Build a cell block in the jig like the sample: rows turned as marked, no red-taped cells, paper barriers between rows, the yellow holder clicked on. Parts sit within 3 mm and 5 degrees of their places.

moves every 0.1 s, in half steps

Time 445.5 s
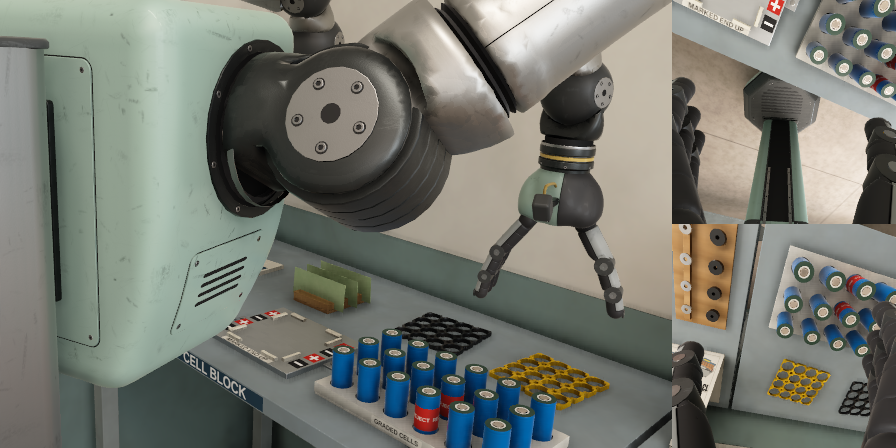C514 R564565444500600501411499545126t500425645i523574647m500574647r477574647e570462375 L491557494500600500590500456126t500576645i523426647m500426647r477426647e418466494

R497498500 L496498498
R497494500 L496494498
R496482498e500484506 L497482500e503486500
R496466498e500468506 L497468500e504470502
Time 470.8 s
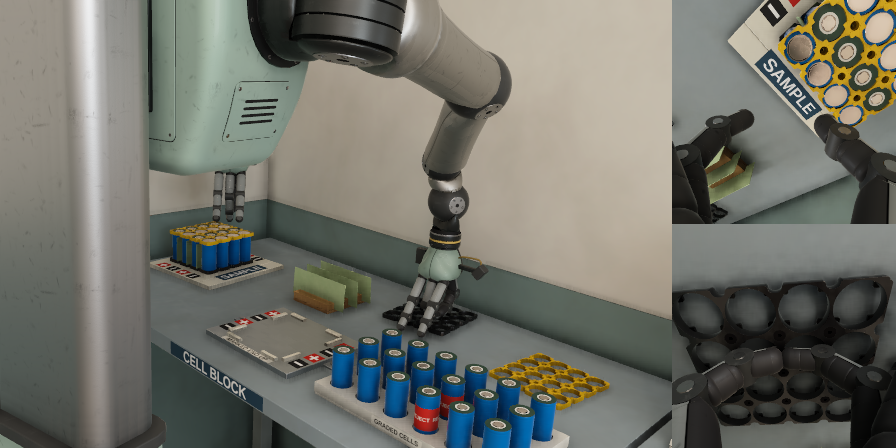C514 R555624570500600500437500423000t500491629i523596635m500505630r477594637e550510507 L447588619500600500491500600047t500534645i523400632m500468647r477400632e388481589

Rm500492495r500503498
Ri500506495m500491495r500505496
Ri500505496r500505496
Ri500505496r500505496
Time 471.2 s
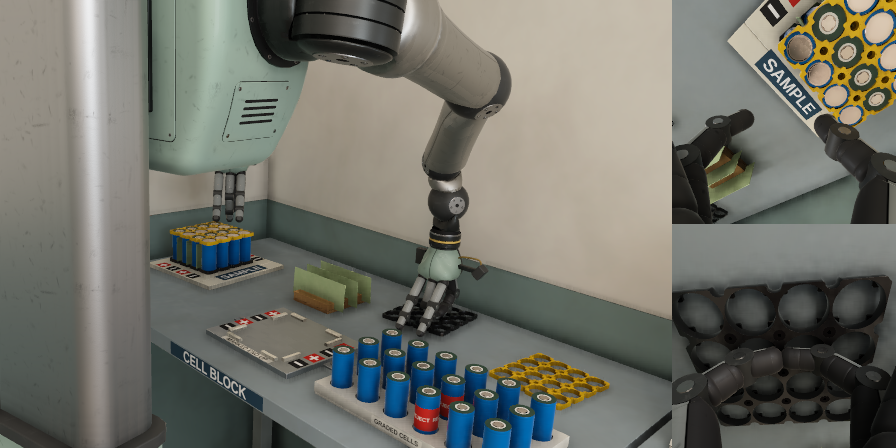C514 R555624570500600500437500423000t500491629i523600632m500504630r477599633e550510507 L447588619500600500491500600047t500534645i523400632m500468647r477400632e388481589

Rt500506496i500505495r500505496
Rr500504496
Ri500504496
Ri500505495r500503497
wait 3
R500494497
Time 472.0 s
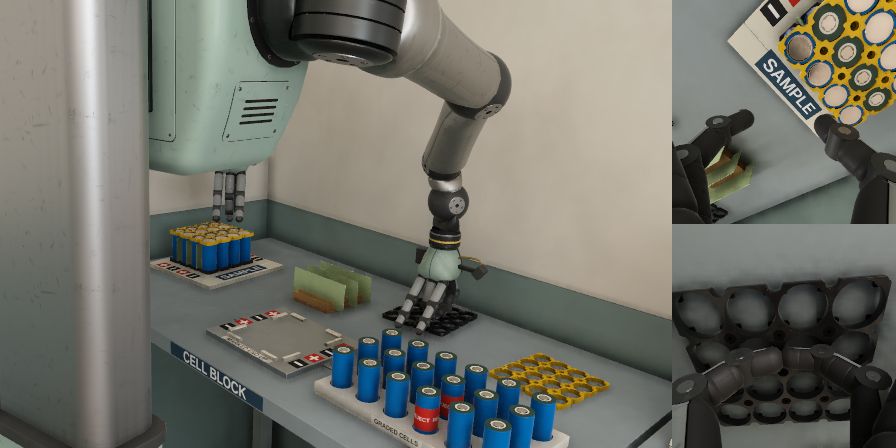C514 R555624570500600500437500423000t500491629i523604628m500504630r477603629e550510507 L447588619500600500491500600047t500534645i523400632m500468647r477400632e388481589

R500490497
R501486496
R500480494
R500462497
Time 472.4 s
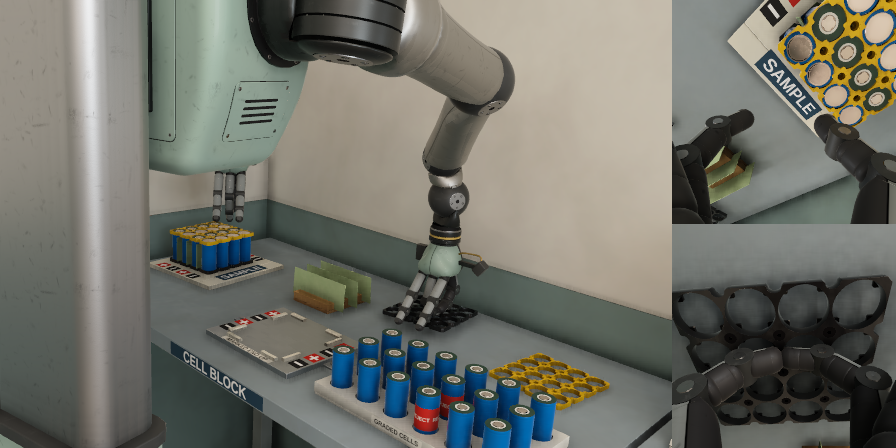C514 R555622570500600500437500423000t500491629i523604628m500504630r477603629e551508507 L447588619500600500491500600047t500534645i523400632m500468647r477400632e388481589

R500444497502502501500
R494424492502510501500
R482416487500518500500
R460438478500528500500
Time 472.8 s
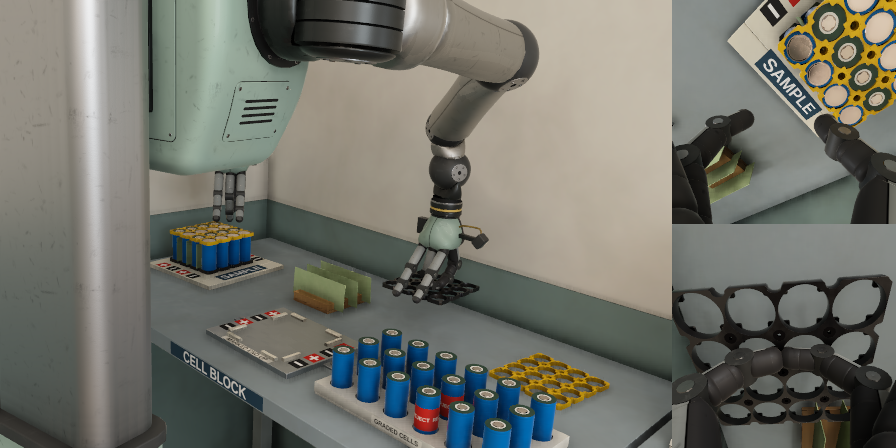C514 R553607569500600501431501427000t500491629i523604628m500504630r477603629e558498503 L447588619500600500491500600047t500534645i523400632m500468647r477400632e388481589

R440468468500534500500
R435488465500536500500
R438496467500538500500
R440500468499538502500e500510497
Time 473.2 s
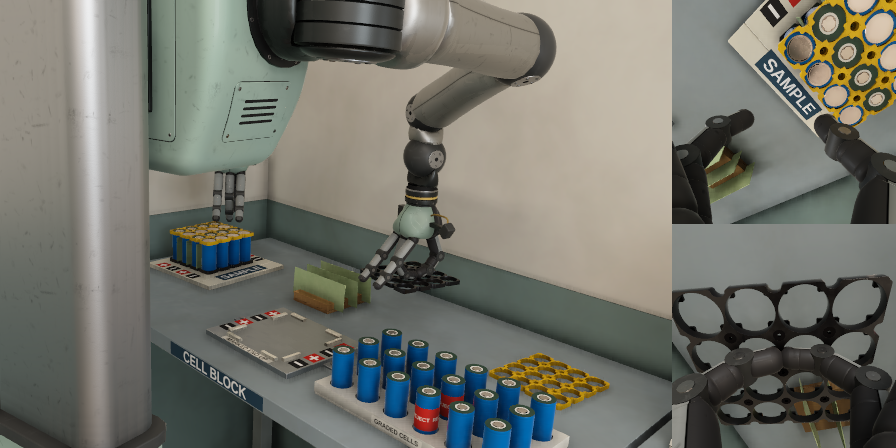C514 R540603563501600501414501449000t500491629i523604628m500504630r477603629e562498500 L447588619500600500491500600047t500534645i523400632m500468647r477400632e388481589

R444500470499538502500e498510499
R446500471500538500500e497514500
R447498469500538500500e496516502
R448498471499536502500e493514505
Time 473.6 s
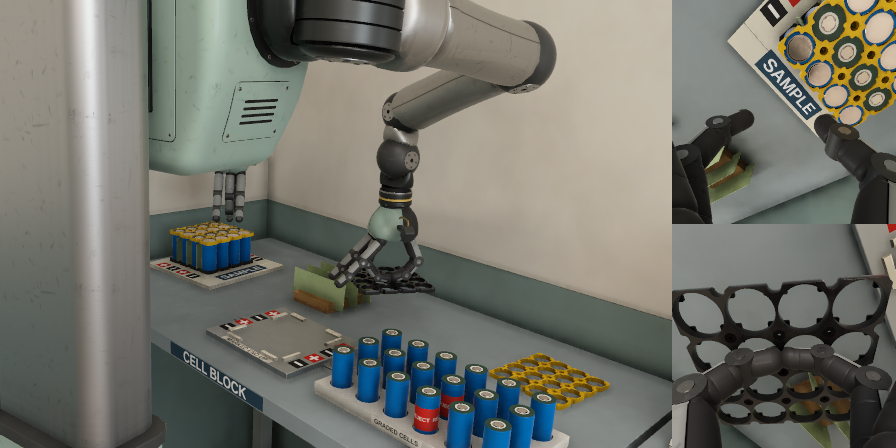C514 R529603558501600501404501472000t500491629i523604628m500504630r477603629e562500499 L447588619500600500491500600047t500534645i523400632m500468647r477400632e388481589

R447500472499538502500
R449498474500538500500
R449496474500538500500
R448498471500536500500e487500512
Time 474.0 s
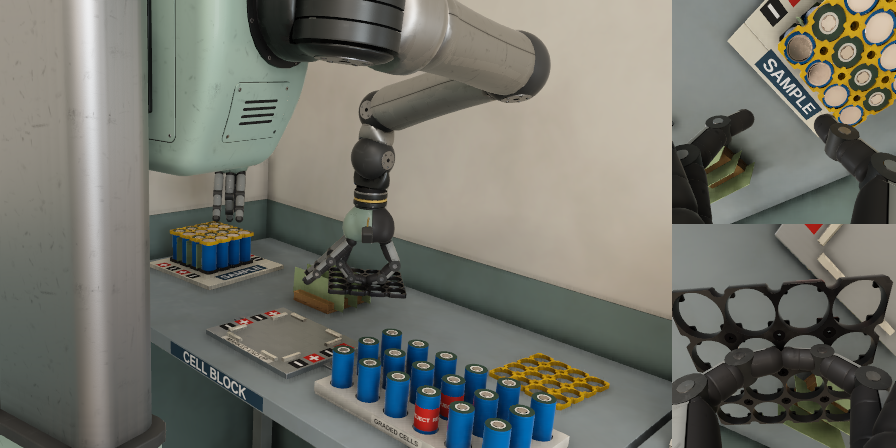C514 R516603551501600500400501504000t500491629i523604628m500504630r477603629e560503500 L447588619500600500491500600047t500534645i523400632m500468647r477400632e388481589

R448500471500536500500e484494515
R447498472500538500500e484496515
R446498471500538500500e481492518
R446498471500538500500e479498518
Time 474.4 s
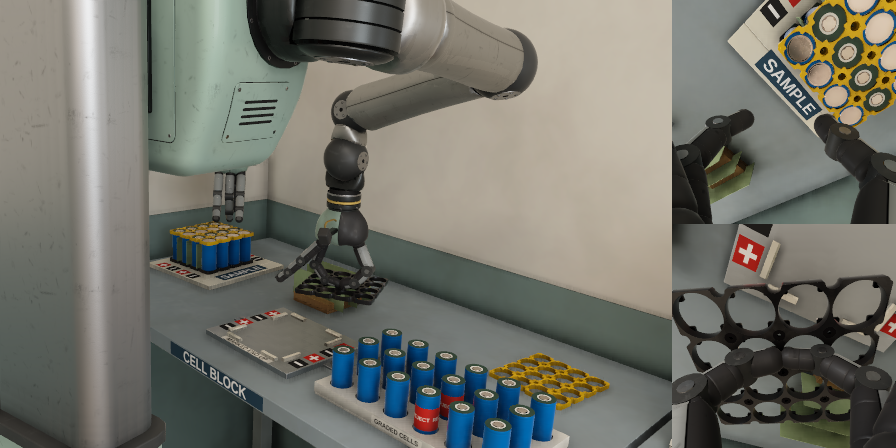C514 R504603546501600500405501532000t500491629i523604628m500504630r477603629e557502504 L447588619500600500491500600047t500534645i523400632m500468647r477400632e388482589

R444498470500538500500e478508516
R440498468500538500500e469502523
R435500465500538500500e466494526
R431504463500536500500e457490531
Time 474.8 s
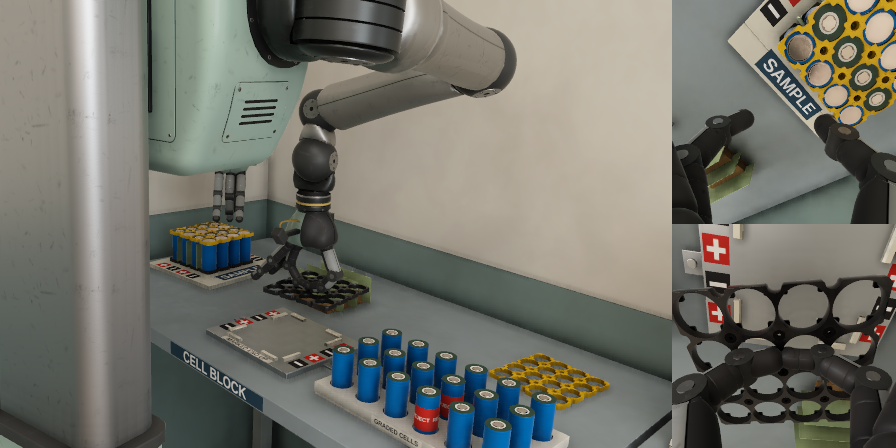C514 R491603539501600500418501558000t500491629i523604628m500504630r477603629e550502509 L447588619500600500491500600047t500534645i523400632m500468647r477400632e388481589

R431514463500534500500e454504529
R450538472500524500500e460528518
R475558483500514500500
R491556492
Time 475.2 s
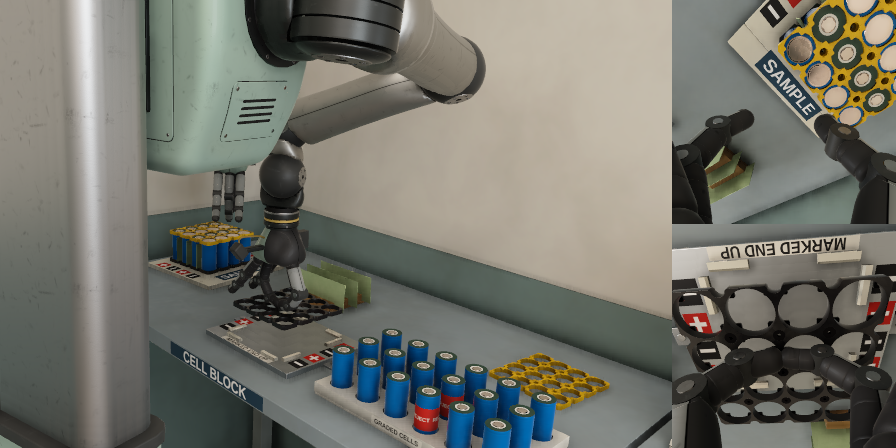C514 R480611534502600500431501572000t500491629i523604628m500504630r477603629e541507513 L446588619500600500491500600047t500534645i523400632m500468647r477400632e388481589

R500542497
R503524497
hold
hold
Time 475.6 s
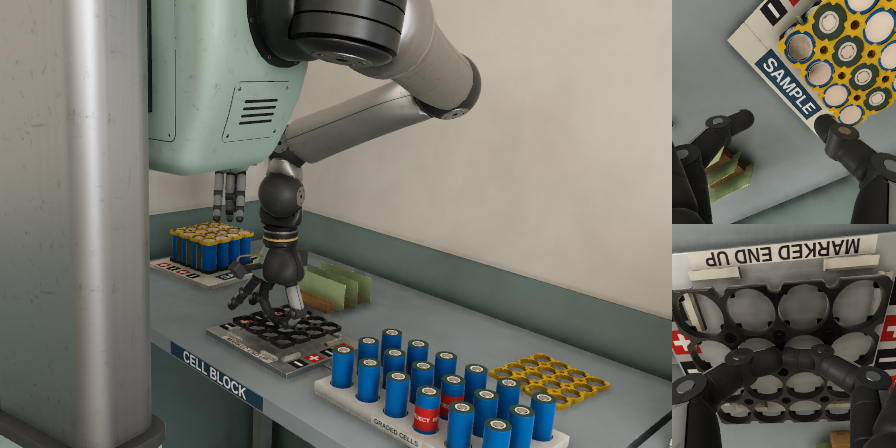C514 R480617534502600500431501572000t500491629i523604628m500504630r477603629e540511513 L447588619500600500491500600047t500534645i523400632m500468647r477400632e388481589

hold
hold
hold
R501498498
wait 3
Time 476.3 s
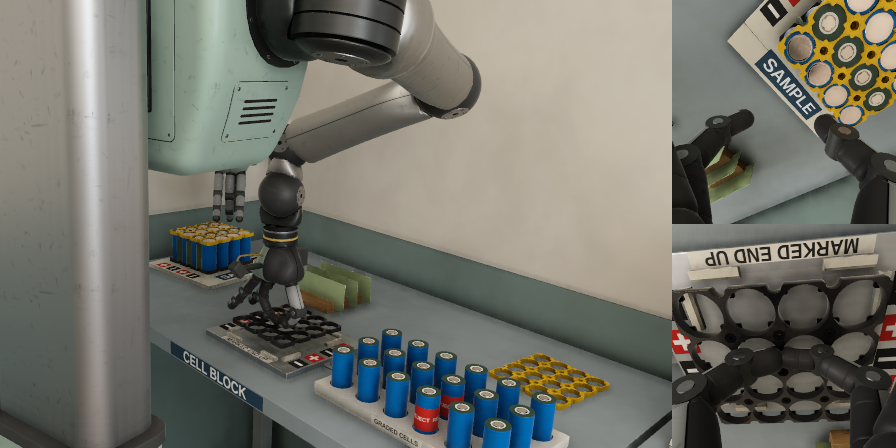C514 R480617534501600500431501572000t500491629i523604627m500504630r477603629e540511513 L447588619500600500491500600047t500534645i523400632m500468647r477400632e388481589

R497506500501500498500
R495514503501498496500
R496514502
R498510499
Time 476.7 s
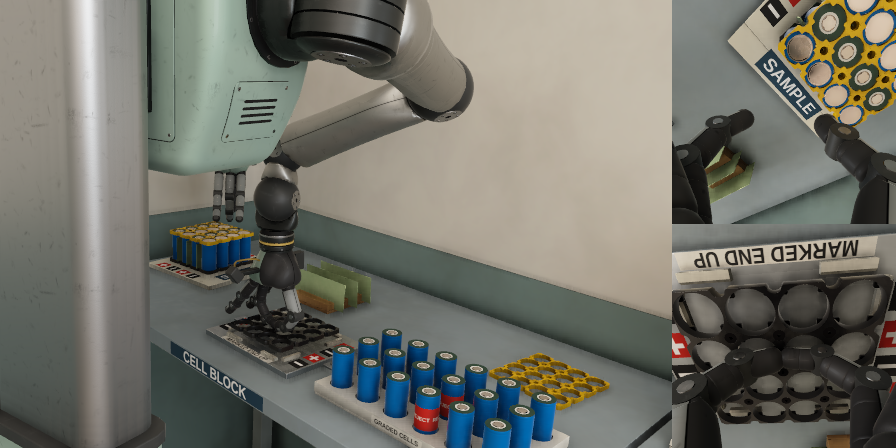C514 R479620535503600500430502572000t500491629i523604627m500504630r477603629e538512514 L447588619500600500491500600047t500534645i523400632m500468647r477400632e388481589

R501510496
R501508496
R501506498
R500506497
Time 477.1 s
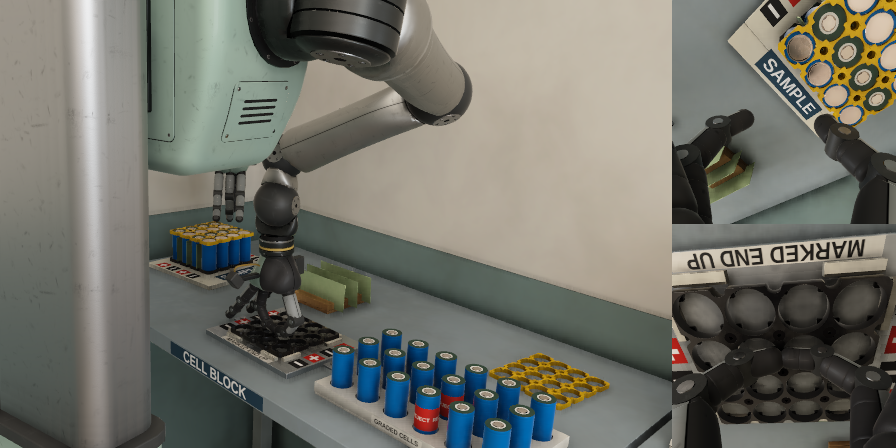C514 R479622535503600500430502572000t500491629i523605627m500504630r477603629e537514513 L447588619500600500491500600047t500534645i523400632m500468647r477400632e388481589

R500504497
hold
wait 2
Rt500503498i500501499m500495497r500501499
Rt500499500i500501500m500499500r500501500
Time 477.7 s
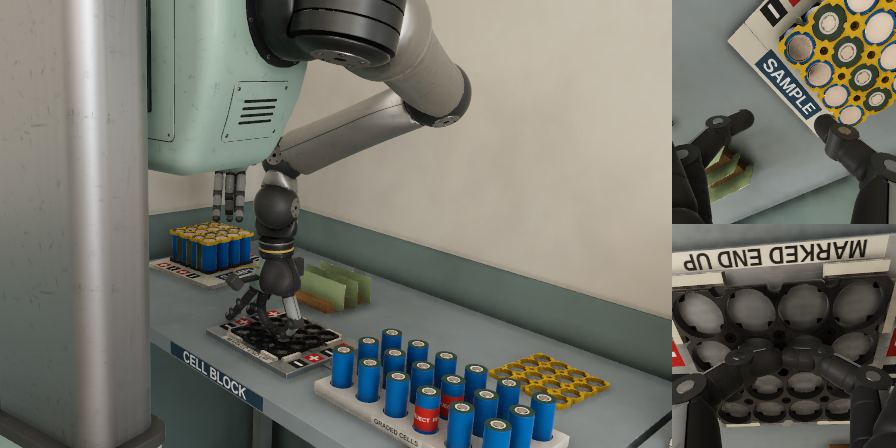C514 R479622535503600500430502572000t500491629i523604627m500504630r477603629e537514513 L447588619500600500491500600047t500534645i523400632m500468647r477400632e388481589

Rm500501500
Rt500498500m500502500
Rt500498500i500501500m500503500r500499501
Rt500494500i500498502m500507500r500499501
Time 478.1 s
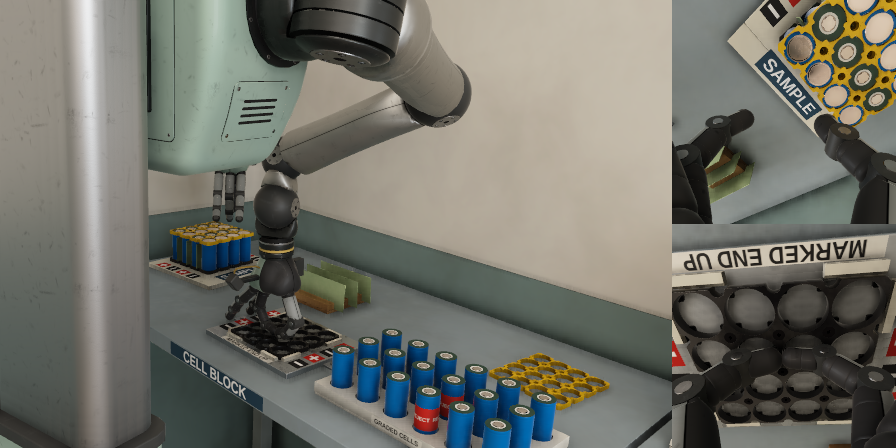C514 R479622535503600500430502572000t500489629i523605627m500506630r477603629e537514513 L447588619500600500491500600047t500534645i523400632m500468647r477400632e388481589

Rt500492500i500499502m500510500r500500501
Rt500491500m500511500
Rt500494500i500499501
Rt500497500
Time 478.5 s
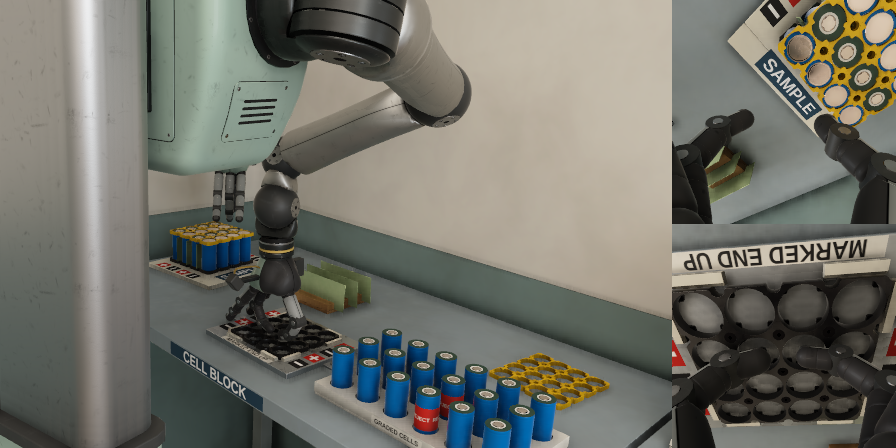C514 R479622535503600500430502572019t500481629i523603629m500517630r477603629e537514513 L447588619500600500491500600047t500534645i523400632m500468647r477400632e388481589

hold
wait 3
R500496497
R500494497
R500490497
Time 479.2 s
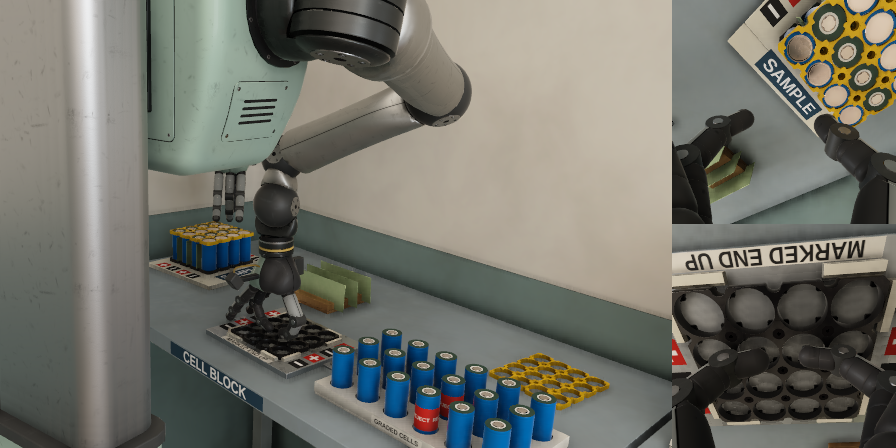C514 R479622535503600500430502572020t500480629i523602629m500518630r477603629e537514513 L447588619500600500491500600047t500534645i523400632m500468647r477400632e388481589

R503482497
R503466497
R501448496e512464505
R507436492e519454503
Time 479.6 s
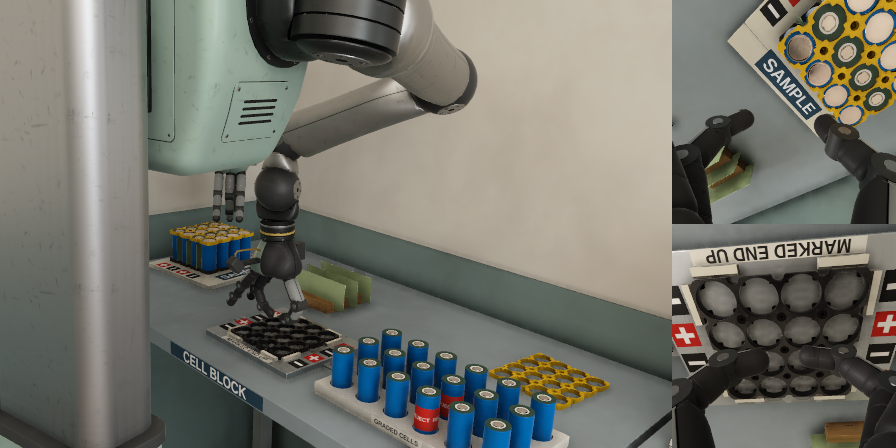C514 R479613534503600501430502572020t500480629i523602629m500518630r477603629e539510514 L447588619500600500491500600047t500534645i523400632m500468647r477400632e388481589

R515434483
R514452481
R508476488
hold
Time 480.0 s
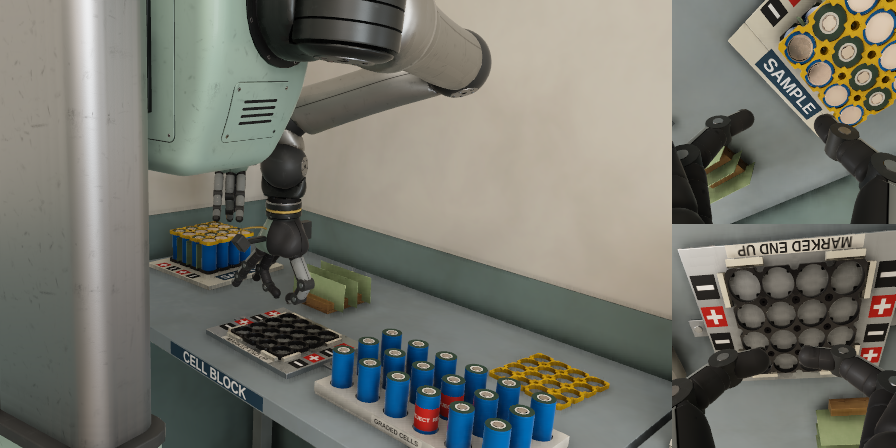C514 R482605532503600501430502572020t500480629i523602629m500518630r477603629e543503513 L447588618500600500491500600047t500534645i523400632m500468647r477400632e388481589

hold
hold
hold
R501500496
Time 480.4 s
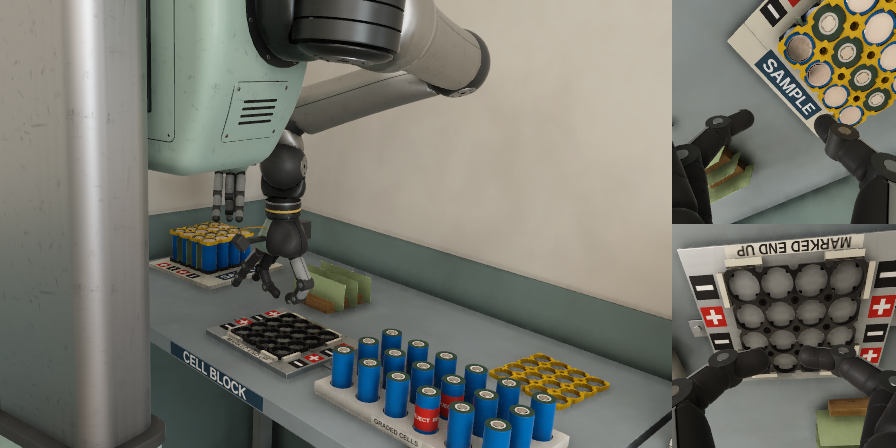C514 R482605532503600500430502572020t500480629i523602629m500518630r477603629e543503513 L447588619500600500491500600047t500534645i523400632m500468647r477400632e388481589

hold
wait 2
Rt500498502m500502502
Rt500487512m500513511
R498498496t500467518m500534518
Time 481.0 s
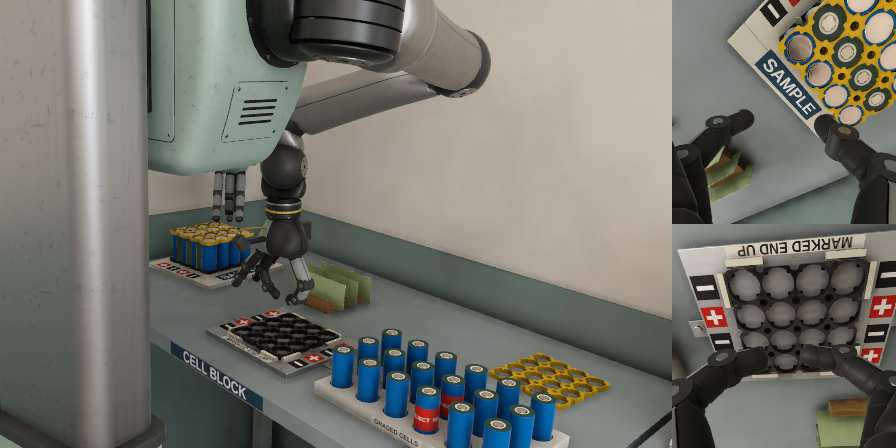C514 R482605532503600500430502572022t500479630i523602629m500519632r477603629e543503513 L447588619500600500491500600047t500534645i523400632m500468647r477400632e388481589

Rt500454514m500543514
Rt500460507m500538506
Rt500474500m500526499
Rt500484497
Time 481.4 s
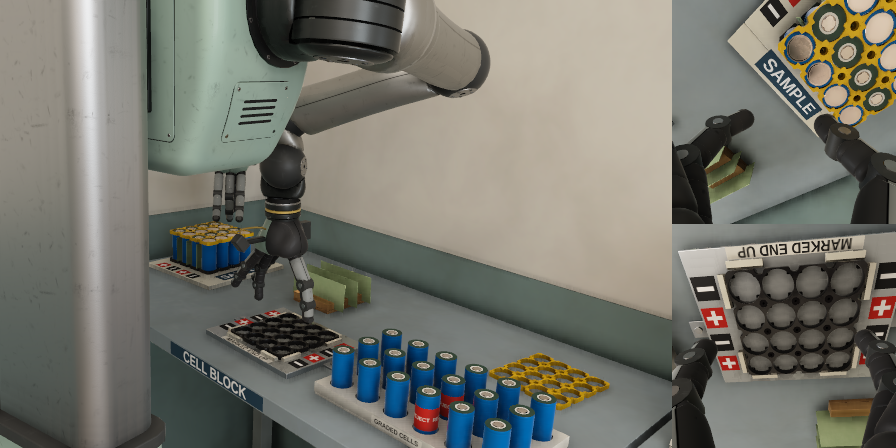C514 R481605532503600500430502572112t500435648i523602629m500565649r477603629e543503513 L447588619500600500491500600047t500534645i523400632m500468647r477400632e388481589

hold
hold
R501478498t500502499m500497499e502470504
R501458498t500506500m500493500e498446509
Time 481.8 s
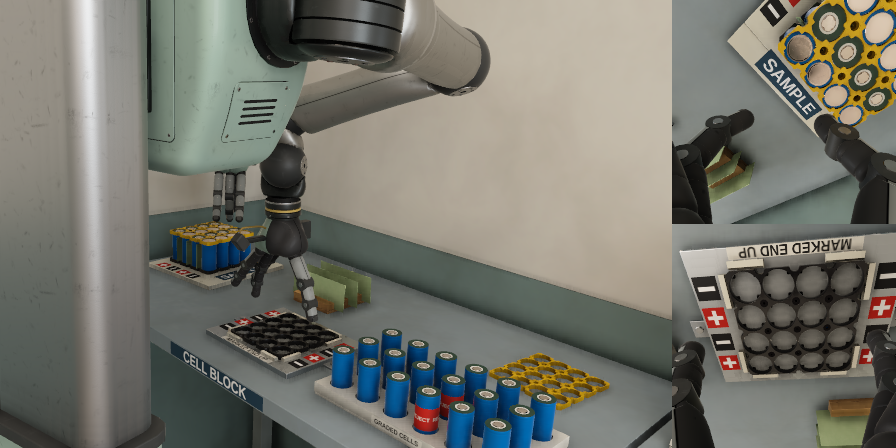C514 R481603532503600500430502572126t500426645i523602629m500573647r477603629e543501514 L447588619500600500491500600047t500534645i523400632m500468647r477400632e388481589

R500450497t500509500m500491500e500446506
R500456497t500510500m500490500
R501472498t500509499m500490499
Rt500508499m500490499
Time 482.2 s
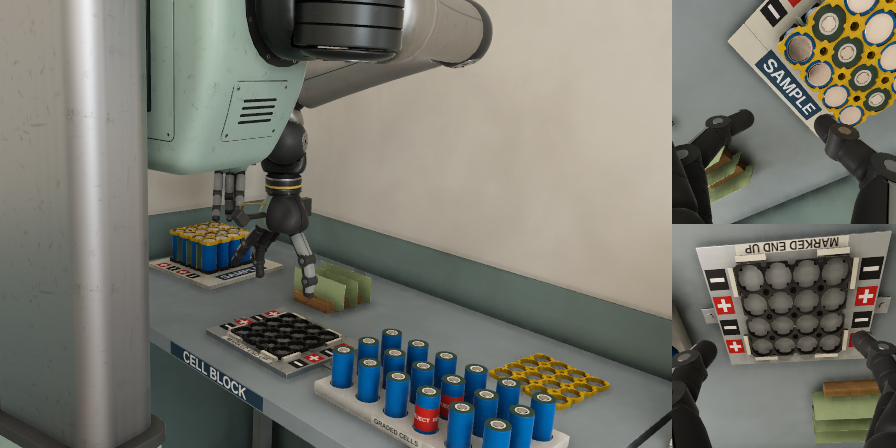C514 R481595532503600501430502572105t500437645i523602629m500560647r477603629e543492514 L447588619500600500491500600047t500534645i523400632m500468647r477400632e388481589

R501498496t500506500m500490500
Rt500506500m500489500
Rt500507500m500488500
Rt500508500m500488500 B499500499
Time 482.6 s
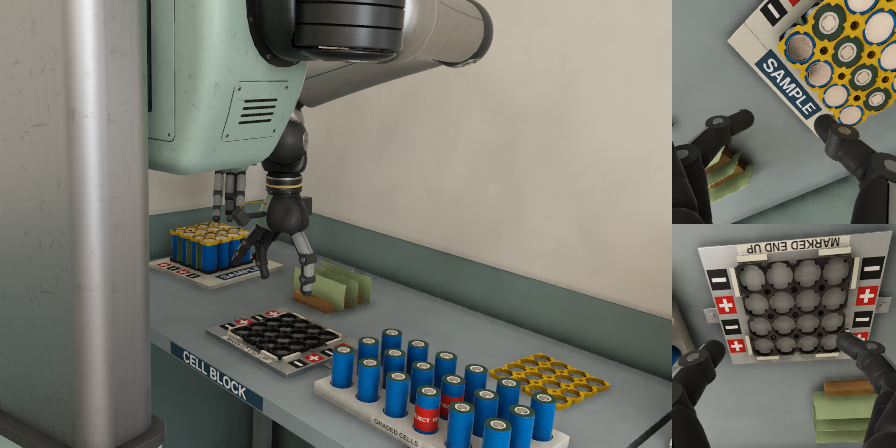C514 R481594532504600500430502572086t500444645i523602629m500547647r477603629e543492514 L447588619500600500491500600047t500534645i523400632m500468647r477400632e388481589

Rt500508500m500488500 B489501490
Rt500509500m500489500 B474502477
R499496492502500501500t500509500m500495500 B460504465
Rt500509500m500495500 B455504461
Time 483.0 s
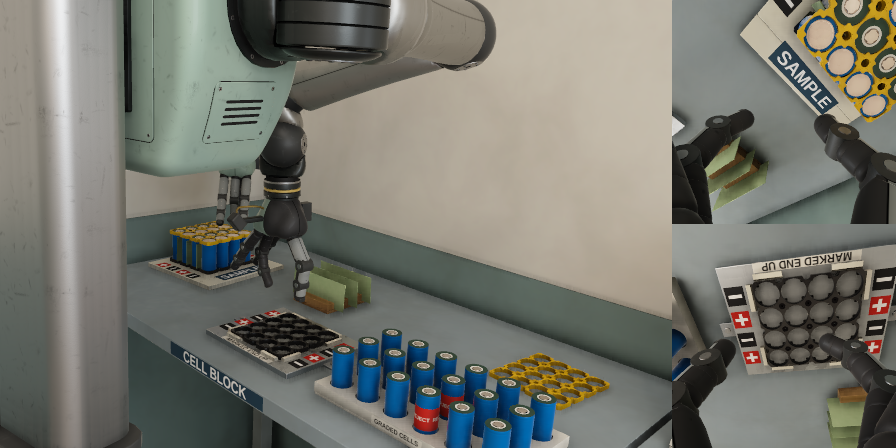C514 R481595525503600500434502575066t500451645i523602629m500536647r477603629e540492500 L450589614500600500496500600047t500534645i523400632m500468647r477400632e389481585

Rt500509500m500496500 B457504463
R498500499t500509500 B469503473
Rt500509500m500498500 B486502487
Rt500505499i500499501m500490498r500498501
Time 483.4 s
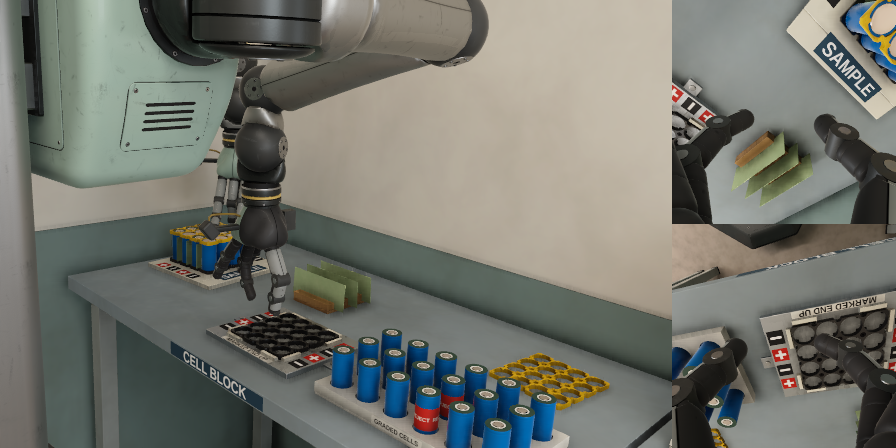C514 R475594506503600501441501581052t500462645i523602629m500532647r477603629e535492481 L453587597501600501506499600047t500534645i523400632m500468647r477400632e392482578

Rt500501500i500501500m500499500r500499500
Rt500502499m500502500r500501500
Rt500502500
hold
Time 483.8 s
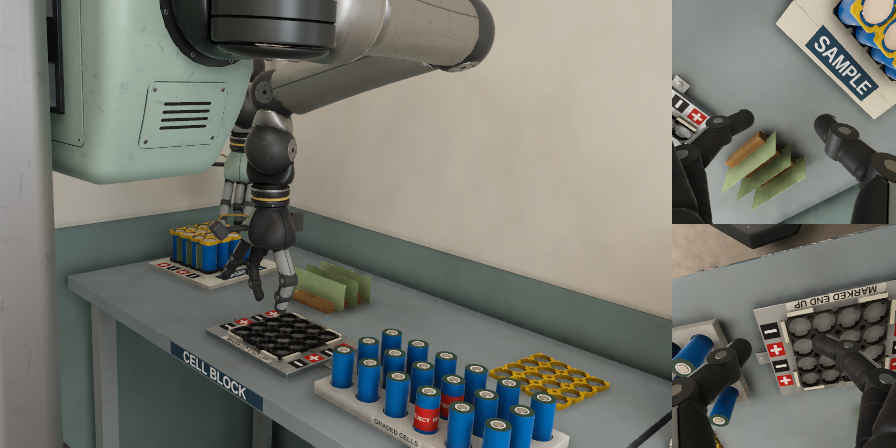C514 R477595509503600500441502581048t500465645i523602629m500531646r477603629e535492482 L455589600500600500506500600047t500534645i523400632m500468647r477400632e392481579

Rm500501500
Rt500501500
hold
hold
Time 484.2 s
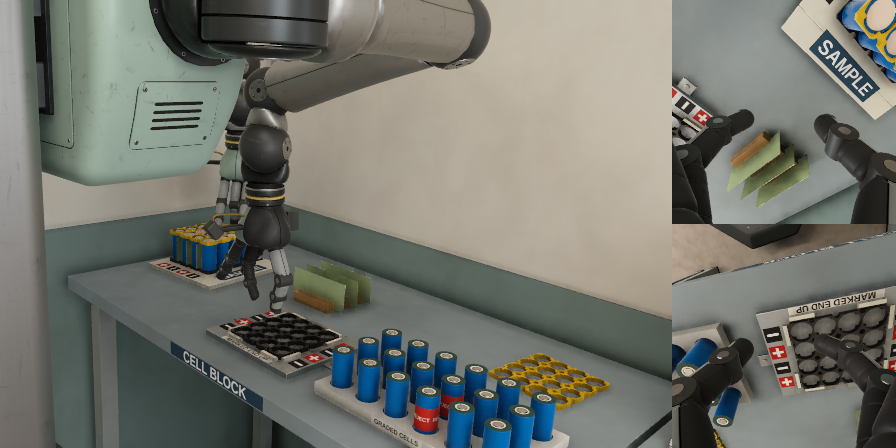C514 R476594508503600500441502581047t500466645i523602630m500531646r477603629e535492482 L454588599500600500506500600047t500534645i523400632m500468647r477400632e392481579

R517486489500496500500
R529474478500492500500
R537480472502480501500
R542490472501470503500
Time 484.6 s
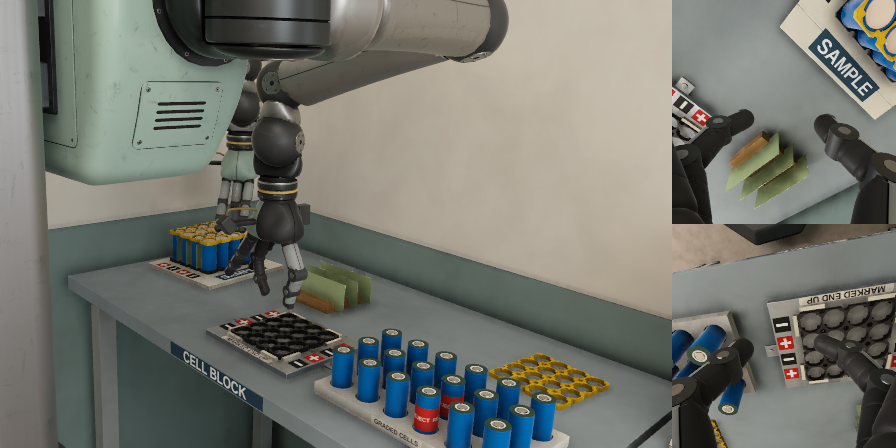C514 R482591505503600501435501576047t500466645i523602630m500531646r477603629e540489477 L454588599500600500506500600047t500534645i523400632m500468647r477400632e392481579

R542496475501466503500
R539500477501464503500
R535500480501464503500
R532498480501466503500
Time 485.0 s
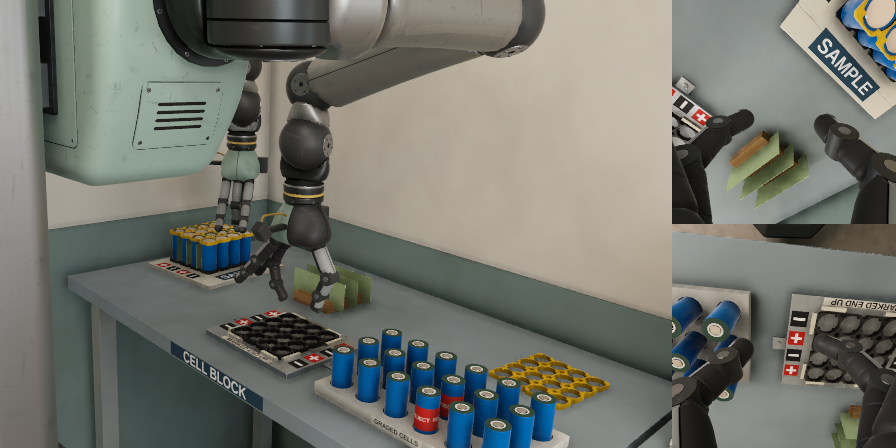C514 R490591500500600501417499556047t500466645i523602630m500531646r477603629e548487469 L454588599500600500506500600047t500534645i523400632m500468647r477400632e392481579

R531498477501464503500e522486469
R534500477499464502500
R535498480501464503500
R536500478501464503500
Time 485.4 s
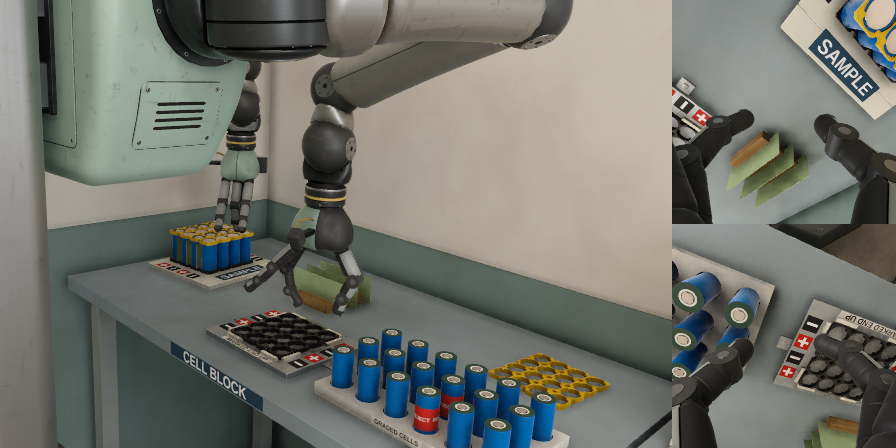C514 R498591496498600501405498531047t500466645i523602630m500531646r477603629e554484461 L454588599500600500506500600047t500534645i523400632m500468647r477400632e392481579

R537504476502466501500
R537510476502468501500
R532522480501474503500
R525534483499480502500
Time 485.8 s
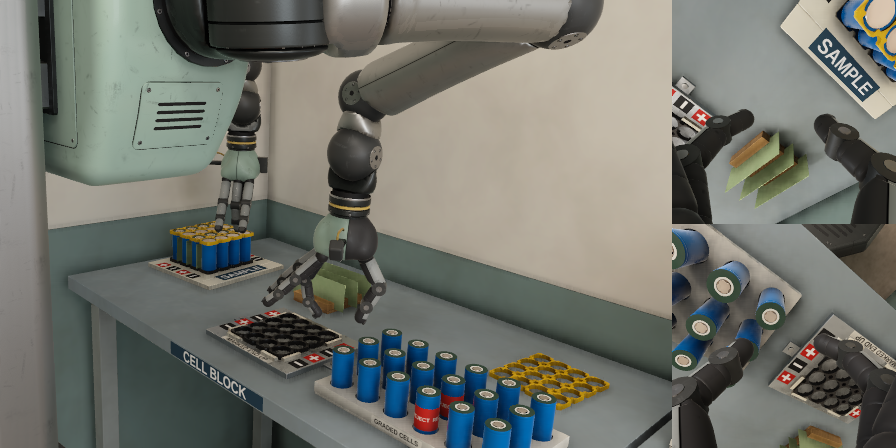C514 R505594492496600501400496508047t500466645i523602630m500531646r477603629e559485453 L454588599500600500506500600047t500534645i523400632m500468647r477400632e392481579

R517540489
R506536494
R501520496501500498500
hold
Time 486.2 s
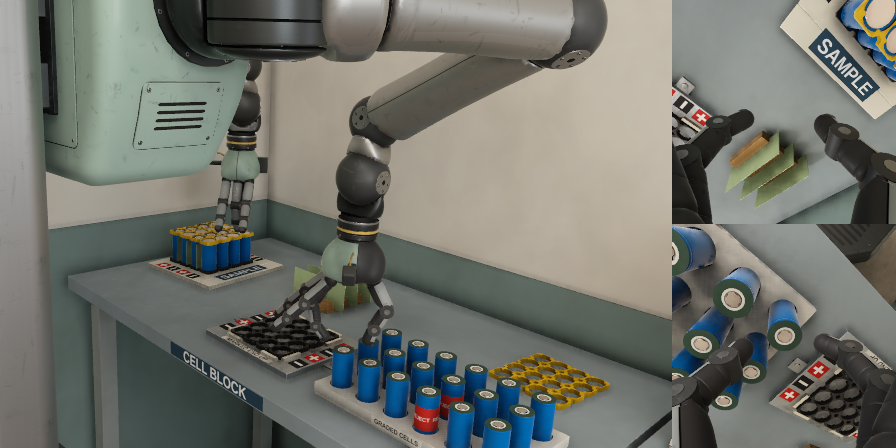C514 R508601491496600500400496503047t500466645i523602630m500531646r477603629e560490452 L454588599500600500506500600047t500534645i523400632m500468647r477400632e392481579

hold
hold
R500508500t500502500i500501499m500499500e497498508
R499516502t500505500m500496500e496504509
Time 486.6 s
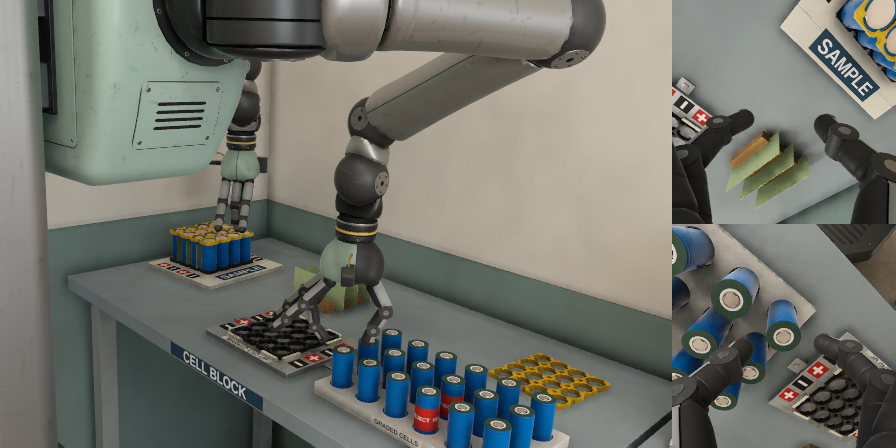C514 R507601491497600500400497503047t500466645i523602630m500531646r477603629e559490453 L454588599500600500506500600047t500534645i523400632m500468647r477400632e392481579

R497520501
R498522499t500505500m500496500
R499516497t500505500m500496500
R499508497t500505500m500496500
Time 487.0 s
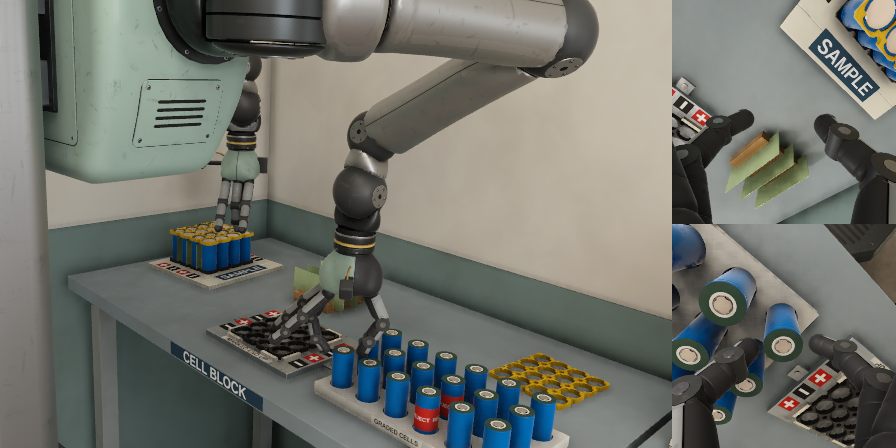C514 R507606491497600500400497503038t500471645i523601631m500527646r477603629e558492454 L454588599500600500506500600047t500534645i523400632m500468647r477400632e392481579

Rt500505500m500496500
Rt500505500m500496500
Rt500505500m500496500
Rt500501500m500500501
Rt500509497i500500499m500486496r500497503
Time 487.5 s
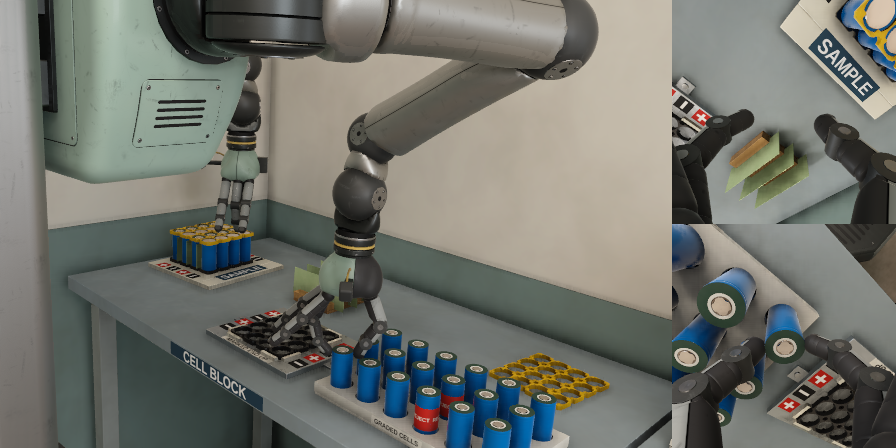C514 R507607491497600500400497503030t500476645i523601631m500524647r477603629e558493454 L454588599500600500506500600047t500534645i523400632m500468647r477400632e392481579

Rt500519493i500497502m500471488r500494505
R499498497t500526488i500494505m500462480r500494505
R499490497i500494505r500494505
R499468497t500526488i500496503m500462480r500494505
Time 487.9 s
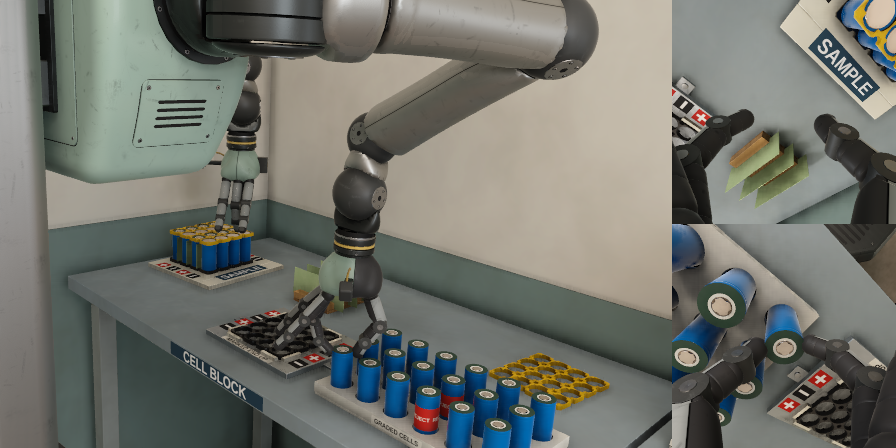C514 R507606491497600500400497503025t500478644i523594637m500521646r477597634e559492454 L454588599500600500506500600047t500534645i523400632m500468647r477400632e392481579

R501444498i500496502r500493505
R501420498i500497502r500493505
R499406502500498500500i500496502r500493504
R489412524502496501500i500494503r500493504e494438501
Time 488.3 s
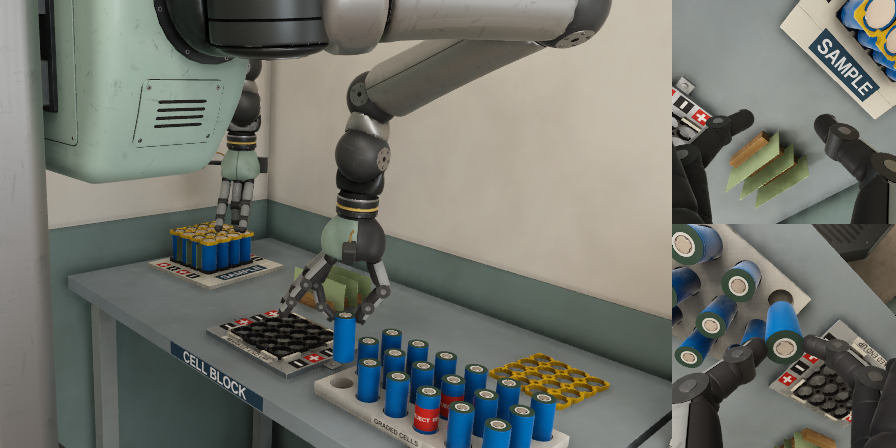C514 R507590492497600500400497502025t500478644i523589639m500521646r477589640e560482451 L454588599500600500506500600047t500534645i523400632m500468647r477400632e392481579

R478432548504492501500e483452522
R469462573507490500500i500494503r500494503e469478547
R464488589509488501500t500525489i500494503e466496556
R462500592511486502500i500494503r500495502e458506561
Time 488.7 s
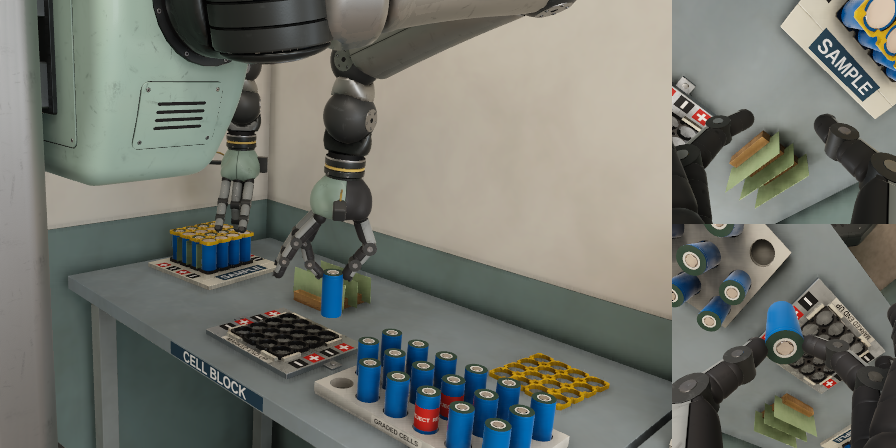C514 R501581507496600505400496495025t500478644i523582643m500521646r477582643e554476460 L454588599500600500506500600047t500534645i523400632m500468647r477400632e392481579

R463500590512484500500
R463498590512484500500r500497501
R462500592511486502500
R463500590511486502500
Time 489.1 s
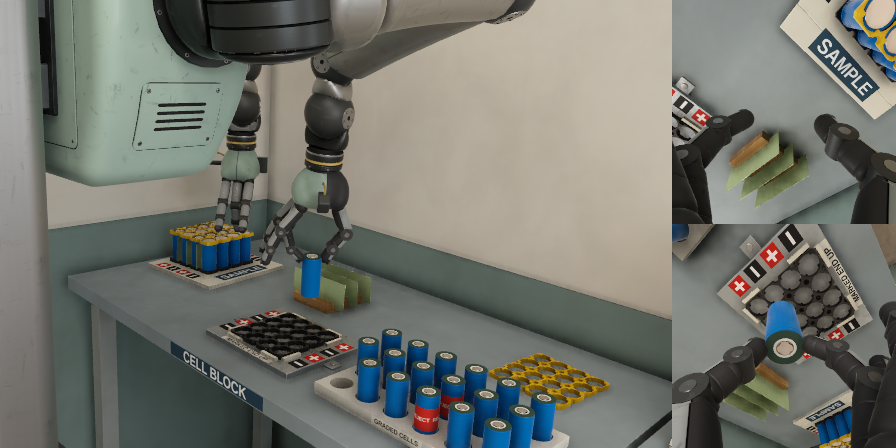C514 R492582528494599512402496483025t500478644i523578645m500521646r477578645e544478472 L454588599500600500506500600047t500534645i523400632m500468647r477400632e392481579

R465502587510488499500
R469522580507492500500e447520549
R476544563504496501500e451532542
R485560538e463546531
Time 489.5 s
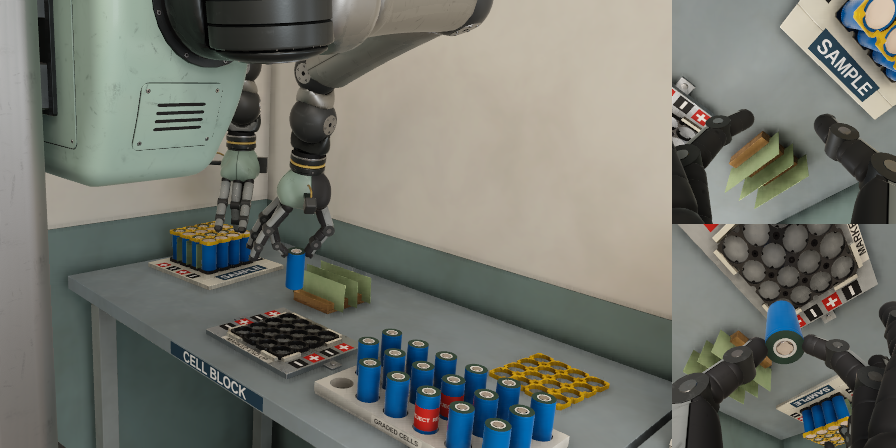C514 R485587546492599515403496476025t500478644i523578645m500521646r477578645e533483483 L454588599500600500506500600047t500534645i523400632m500468647r477400632e392482579

R495564516e478548519
R499552504e486538515
R500538500
R500518500
